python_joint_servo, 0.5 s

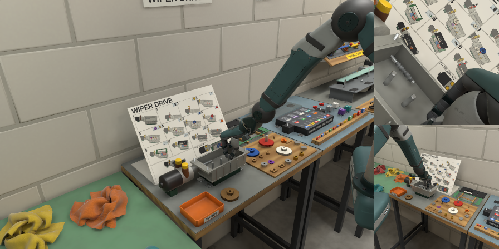R joints -72 46 103 -9 -1, 236 582 922, 2 4 -100, 30 95 4, 0, tips 16 36 124, 17 55 126, 7 45 63. Torso joints 721. Base. Camera -648 315 1472, 82 40 -41, 43 -90 -4
arm.servo_j([-1.252, 0.811, 1.792, -0.150, -0.017])
arm.gripper.move(0.000)
arm.move_thumb(0.016, 0.036, 0.124)
arm.move_index(0.017, 0.055, 0.126)
arm.move_middle(0.007, 0.045, 0.063)
torso.move(0.721)
base.move(0.000, 0.000, 0.000)

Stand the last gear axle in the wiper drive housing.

arm.gripper.move(0.008)
arm.move_thumb(0.015, 0.031, 0.124)
arm.move_index(0.016, 0.062, 0.126)
arm.move_middle(0.007, 0.043, 0.068)
base.move(0.000, 0.000, -0.001)
